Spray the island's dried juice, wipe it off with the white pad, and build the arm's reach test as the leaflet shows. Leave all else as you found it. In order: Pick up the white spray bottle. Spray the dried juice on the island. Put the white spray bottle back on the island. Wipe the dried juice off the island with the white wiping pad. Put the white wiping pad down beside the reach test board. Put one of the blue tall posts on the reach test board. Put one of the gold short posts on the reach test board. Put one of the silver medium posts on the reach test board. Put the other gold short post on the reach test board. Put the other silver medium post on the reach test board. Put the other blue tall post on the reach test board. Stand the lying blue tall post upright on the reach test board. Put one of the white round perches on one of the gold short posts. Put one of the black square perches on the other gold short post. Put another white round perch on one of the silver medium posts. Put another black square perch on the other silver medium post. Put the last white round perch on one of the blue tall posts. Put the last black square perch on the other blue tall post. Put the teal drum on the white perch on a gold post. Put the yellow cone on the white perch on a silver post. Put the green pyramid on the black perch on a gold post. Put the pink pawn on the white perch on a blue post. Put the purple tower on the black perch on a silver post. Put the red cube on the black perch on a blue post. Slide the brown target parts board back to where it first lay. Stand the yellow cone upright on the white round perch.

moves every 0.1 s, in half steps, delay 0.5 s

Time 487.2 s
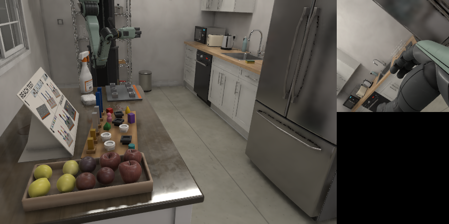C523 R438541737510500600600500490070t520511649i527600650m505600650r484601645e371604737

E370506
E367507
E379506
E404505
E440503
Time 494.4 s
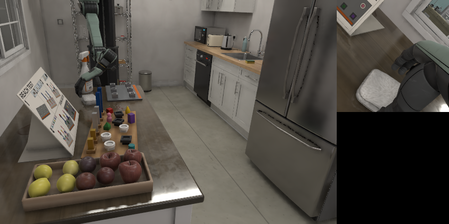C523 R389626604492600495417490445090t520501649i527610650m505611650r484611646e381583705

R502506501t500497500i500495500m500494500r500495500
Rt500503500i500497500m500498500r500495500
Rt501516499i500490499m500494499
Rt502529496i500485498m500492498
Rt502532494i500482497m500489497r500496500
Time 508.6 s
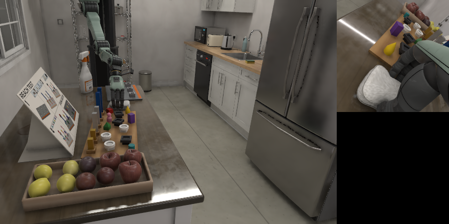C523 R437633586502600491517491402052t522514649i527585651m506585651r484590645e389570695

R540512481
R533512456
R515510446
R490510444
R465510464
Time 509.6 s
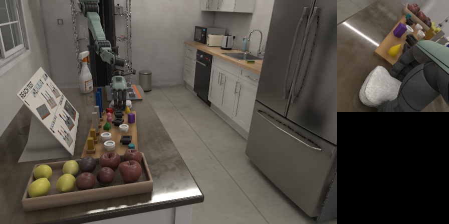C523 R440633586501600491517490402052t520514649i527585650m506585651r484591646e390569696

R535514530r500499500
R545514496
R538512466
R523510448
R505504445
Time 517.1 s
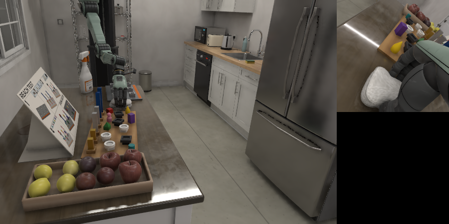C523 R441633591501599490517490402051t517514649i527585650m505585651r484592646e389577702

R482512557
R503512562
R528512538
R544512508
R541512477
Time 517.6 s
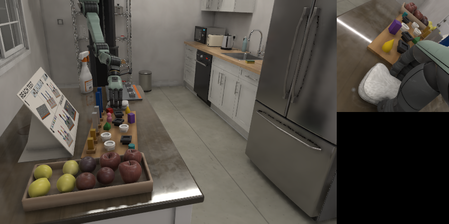C523 R434633588502599489517489402050t521517649i527587651m506586651r484592646e386575699

R529512455
R514504448
R495490450
R479478462
R467470479
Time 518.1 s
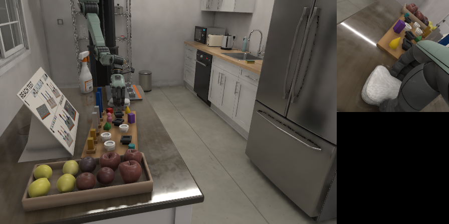C523 R439633595502599489516489402050t517517649i527586651m505586651r484592646e386582707

R470472495
R485484501
hold
hold
hold
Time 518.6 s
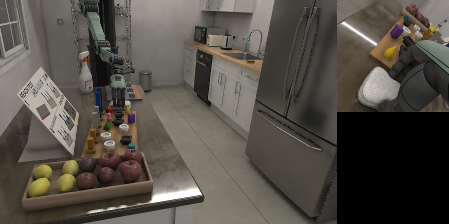C523 R438630584501600490517490402051t519515649i527585651m505585651r484592646e390570696

hold
hold
R501498498
R501500498
hold
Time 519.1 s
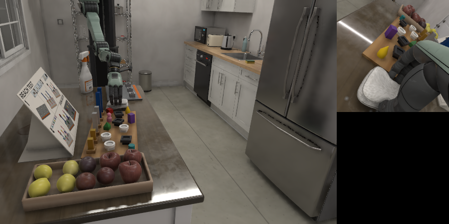C523 R436627584502599490517490402050t519517649i527585651m505585651r484591646e387572696

hold
hold
R496478501500502500500
R492456504500508500500
R485442508500518500500
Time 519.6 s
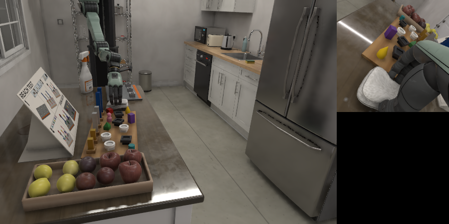C523 R436627584502599490517490402049t519517649i527585651m505585651r484591646e387571696

R477438512500528500500
R473446512502532501500
R472460514502534501500
R475476513502534501500
R475488513501532503500
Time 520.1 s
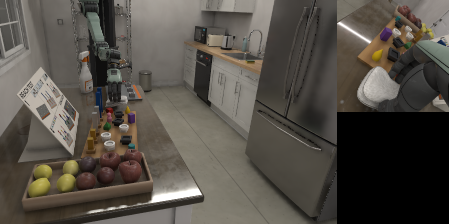C523 R434621584501599490512489401049t519517649i527585651m505585651r484591646e387572697

R475500511501532503500
R477514512502530501500
R483526507500522500500
R491530503499512502500
R497520503501506503500
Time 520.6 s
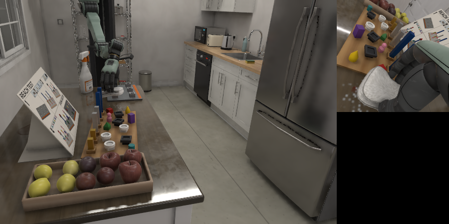C523 R427609588499599490481490402049t519517649i527585651m505585651r484591646e389573699

hold
hold
hold
R498504499
R498518499e499520502
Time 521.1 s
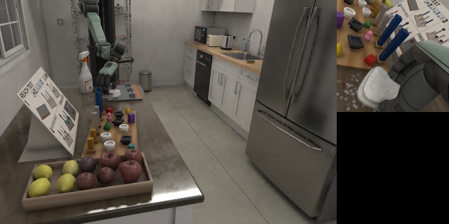C523 R422614590496599491462490408049t519517649i527585651m505585651r484591646e390573699

R500534500e499538502
R500546500e499546502
R501546498e499544502
R500542500e499544502
R499530502e500536500
hold
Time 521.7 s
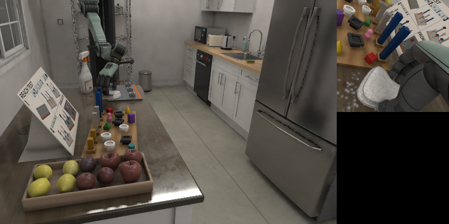C523 R422616590496599491461490408049t519517649i527585651m505585651r484591646e391575699

R500502500
hold
hold
hold
R500480500
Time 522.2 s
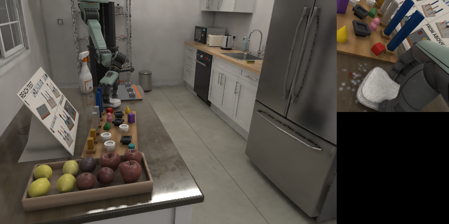C523 R422628590496600491461490408049t519517649i527585651m505585651r484591646e391587699

R502456501500498500500
R505432497500492500500
R510420495500484500500
R518436491500476500500
R525464489500470500500
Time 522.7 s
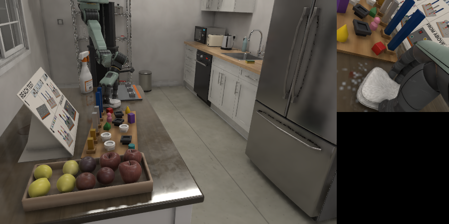C523 R422628590496600491461490408049t519517649i527585651m505585651r484591646e391587699

R527492488501468498500
R525510487501468498500
R525526487498468499500
R525536487498468499500
R526550491501470498500
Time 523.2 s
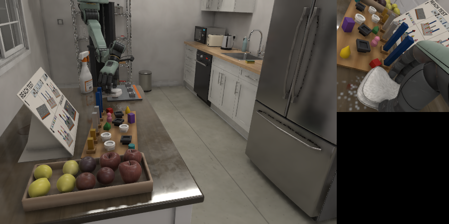C523 R425611589497599490475490404049t519517649i527585651m505585651r484591646e391584697

R524556491501472498500
R514554494499480497500
R505542497499490497500
R502526501
R500508500
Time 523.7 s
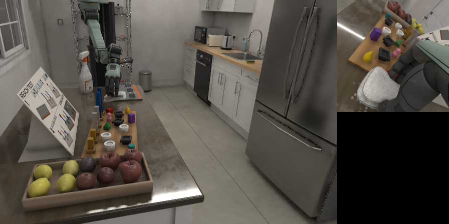C523 R433617585500599490506490401049t519517649i527585651m505585651r484591646e389583695

hold
hold
hold
hold
R500502500
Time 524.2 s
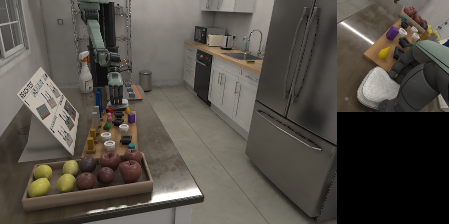C523 R436627584502599490519490402049t519517649i527585651m505585651r484591646e388584695

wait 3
R515510511
R533522521
R546532521
R555534513
R559530500
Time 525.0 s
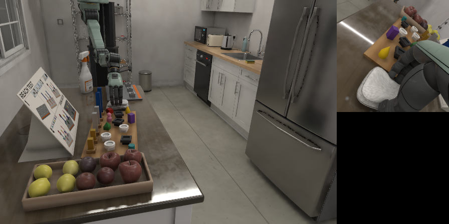C523 R436628584502599490519490402049t519517649i527585651m505585651r484591646e387584695

R554526488
R524522478
R488518473
R457518476
R436518484
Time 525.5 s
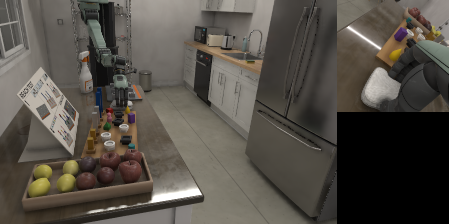C523 R444632587502599489519489402050t516517649i527586651m505586651r484592646e392583697

R435518498
R447518514
R481516525
R517516531
R547514524
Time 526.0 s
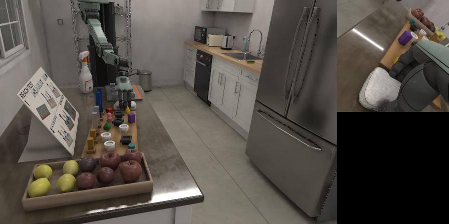C523 R447633582502599490519490402052t519513649i527584650m506584651r484591646e394574691

R565514514
R559514498
R543512484
R506512475
R469512473
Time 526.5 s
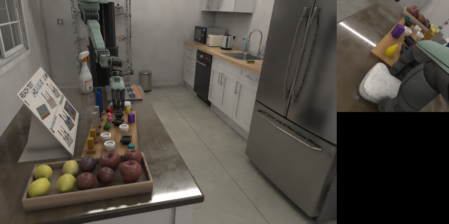C523 R440633585503599489519489402049t520519649i527588651m505586651r484592646e389585697

R442512479
R430514490
R443514509
R465514524
R501514530
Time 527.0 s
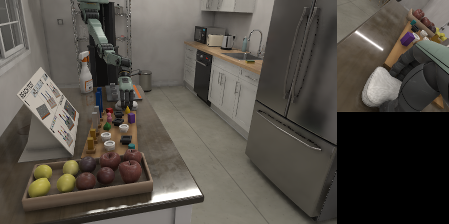C523 R450634584502599490519490402051t517515649i527585650m505585651r484592646e396574692

R535514528
R561514520
R567512507
R550512489
R522512476
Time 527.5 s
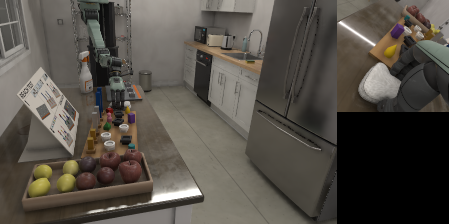C523 R438633584503599489519489402050t521518649i527587651m506586651r484592646e388584696

R486512472
R453512477
R433514485
R431514499
R453514516
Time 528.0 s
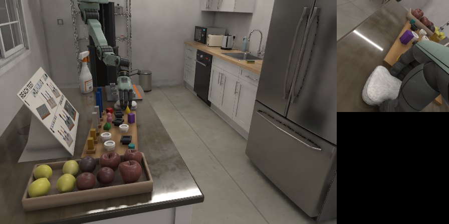C523 R450633585502599490519489402050t517516649i527585651m505586651r484592646e395577694

R484514529
R520514530
R550512527
R562500516
R558488502
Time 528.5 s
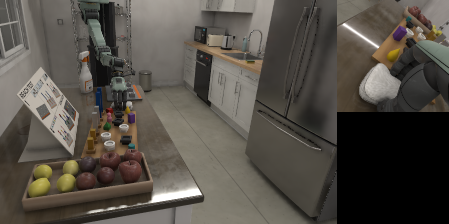C523 R440633582503599489519489402050t522516649i527586651m506585651r484591646e390580693

R543476489
R523470482
R506476487
hold
hold
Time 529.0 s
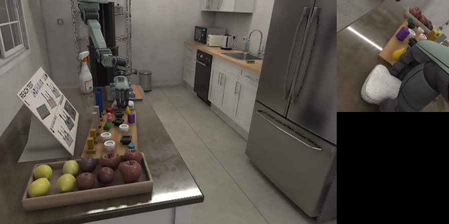C523 R446633587502599489518489402050t518517649i527587651m505586651r484592646e393583697

hold
R494480500500504500500
R484456499500508500500
R466438502500518500500
R448432504500526500500
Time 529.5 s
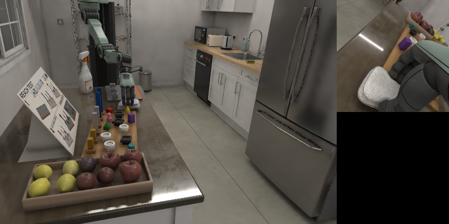C523 R452628585502599490519490402050t519517649i527586651m505586651r484591646e397575693

R440440504500532500500
R439458506502534501500
R442474505501536503500
R442488505501536503500
R445504508501534503500
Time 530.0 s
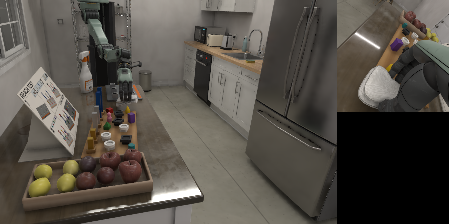C523 R448619585502599490511490401050t519517649i527586651m505586651r484591646e396576694

R449520507501532503500
R465532504500522500500
R482534503500512500500
R493522502
hold
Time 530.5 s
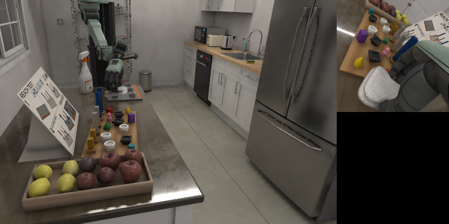C523 R432608586499599489479489403050t519517649i527586651m505586651r484591646e394579695

hold
R500500500
R500498500
R497478501
R494458504500502500500
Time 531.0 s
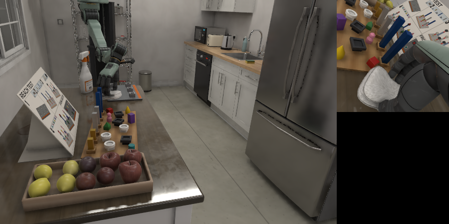C523 R424615587497599490462490408050t519517649i527586651m505586651r484591646e392582696

R482446511502510501500
R467444517502516501500
R450466524499524502500
R438496530499530502500
R433522533502534501500
R431538532502534501500
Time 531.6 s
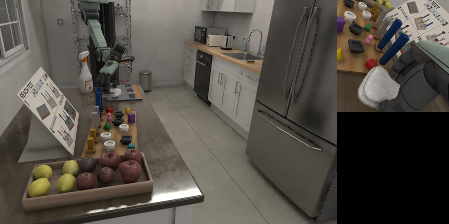C523 R423611588497599490462489408050t519517649i527586651m505586651r484591646e393581696

R429554532502534501500
R430564530502532501500
R437572526501530503500
R447574523501526503500
R464568516500516500500
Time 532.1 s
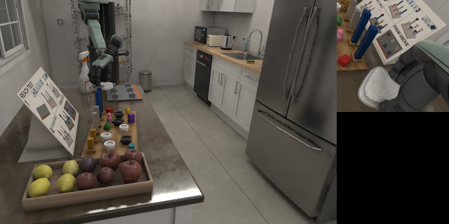C523 R409605595494599491441489420050t519517649i527586651m505586651r484591646e390585697

R483556507500508500500
R495540503
R497528501
R499518504
R499514504
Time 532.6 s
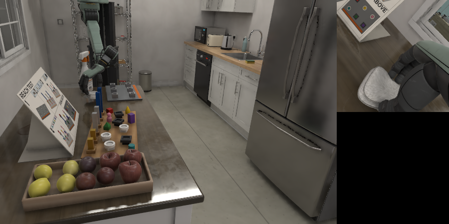C523 R392623603492599494420490440050t519517649i527586651m505586651r484591646e383594703

hold
hold
R499508502
Rt500501501i500504501m500504500r500506500
Rt500489500i500518500m500517500r500517501
